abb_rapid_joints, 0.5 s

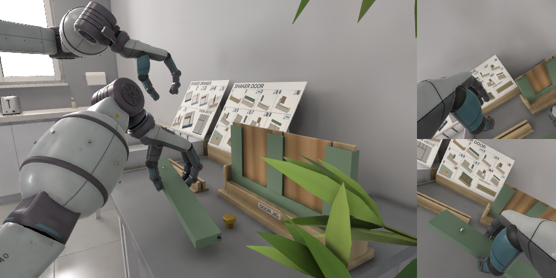R joints 30 24 -30 127 10 -93 45, 576 -81 90, 3 12 -99, 100 -6 2, 48, tips 22 23 153, 29 91 154, 6 92 154. L joints 104 46 -91 132 38 -87 88, 625 78 316, 26 1 -97, -97 -1 -26, 40, tips 21 -28 153, 30 -88 155, 6 -88 155. Torso joints 539. Base. Camera 347 -731 342, 45 87 -21, 88 -47 -4
T_ROB_R: MoveAbsJ [29.6,24.1,-30.4,126.9,10.2,-93.2,45.4], vmax, fine, tool0;
T_ROB_R: g_MoveTo 48.4;
T_ROB_R: Set_thumb [21.6,22.7,153.0];
T_ROB_R: Set_index [29.3,90.9,154.4];
T_ROB_R: Set_middle [5.9,91.9,154.4];
T_ROB_L: MoveAbsJ [104.2,46.5,-90.9,131.8,38.1,-86.7,87.8], vmax, fine, tool0;
T_ROB_L: g_MoveTo 39.6;
T_ROB_L: Set_thumb [20.8,-28.1,153.4];
T_ROB_L: Set_index [29.6,-88.1,154.7];
T_ROB_L: Set_middle [6.0,-88.0,154.6];
Set_torso [539.2];
Set_base [0.0,0.0,0.0];

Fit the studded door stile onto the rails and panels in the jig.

T_ROB_R: MoveAbsJ [21.9,16.3,-9.6,132.7,16.2,-86.3,65.5], vmax, fine, tool0;
T_ROB_R: g_MoveTo 33.8;
T_ROB_R: Set_thumb [23.4,50.5,147.1];
T_ROB_R: Set_index [29.8,74.5,150.7];
T_ROB_R: Set_middle [6.2,82.2,151.8];
T_ROB_L: MoveAbsJ [104.0,46.6,-90.9,131.8,38.1,-86.4,88.0], vmax, fine, tool0;
T_ROB_L: g_MoveTo 39.7;
T_ROB_L: Set_thumb [20.9,-27.8,153.4];
T_ROB_L: Set_index [29.5,-88.4,154.7];
T_ROB_L: Set_middle [6.0,-88.6,154.6];
Set_base [0.0,-0.1,0.0];
